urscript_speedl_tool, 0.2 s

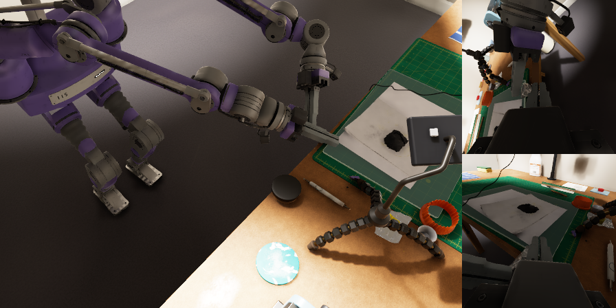R 253 736 575, 91 38 -16, -18 0 -98, 3. L 206 744 635, -6 50 -86, -57 69 44, 1. Camera 762, 0 81 59, 100 0 0

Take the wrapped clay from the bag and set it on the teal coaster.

speedl(in_tool([0.000, 0.000, 0.000, 0.00, 0.00, 0.00]), a=5) # right
rq_move(235) # right
speedl(in_tool([0.000, 0.000, 0.000, 0.00, 0.00, 0.00]), a=5) # left
rq_move(254) # left
